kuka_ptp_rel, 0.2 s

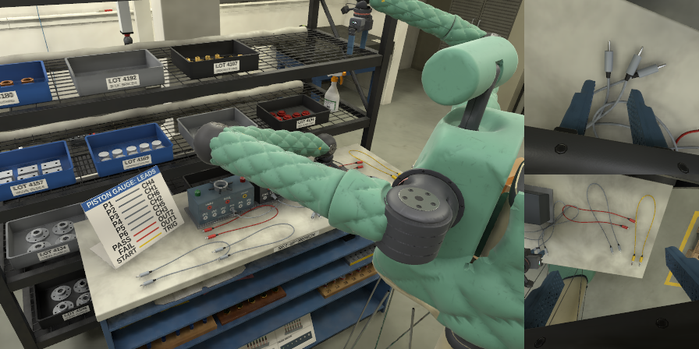R joints 159 75 -135 105 -70 108 -154, 599 -589 552, 0 0 -100, 0 -100 0, 110. L joints 91 3 -109 110 -91 71 89, 496 -226 80, -8 3 -100, 30 95 0, 36. Torso joints 786. Camera -20 901 957, 49 -68 -55, -80 -60 3

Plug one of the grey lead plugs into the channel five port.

L: PTP_REL {A1 -0.84, A2 -0.18, A3 -0.66, A4 0.30, A5 -1.87, A6 -0.90, A7 8.26}
